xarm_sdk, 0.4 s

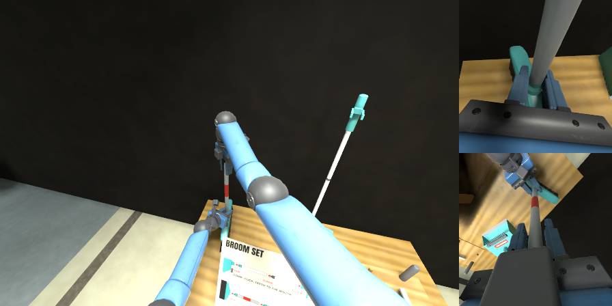R 714 15 432, 0 0 -100, 82 57 0, 30. L 717 12 144, 76 -45 -47, -51 -86 -1, 25. Base. Head 0 34. Camera 119 0 926, 82 0 -57, 0 -100 0
right.set_servo_cartesian([713.5, 14.9, 431.9, -179.9, 0.1, 124.4])
right.set_gripper_position(273)
left.set_servo_cartesian([717.1, 12.3, 143.5, -179.1, -62.1, -31.3])
left.set_gripper_position(222)
base.move(0.0, 0.0, 0.0)
head.move(0.1, 34.4)

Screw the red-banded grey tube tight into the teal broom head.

right.set_servo_cartesian([713.4, 15.5, 431.7, -179.9, 0.0, 178.0])
left.set_servo_cartesian([716.9, 12.1, 143.2, -179.0, -62.0, -31.4])
left.set_gripper_position(4)
base.move(0.0, 0.1, 0.0)
head.move(0.3, 34.5)
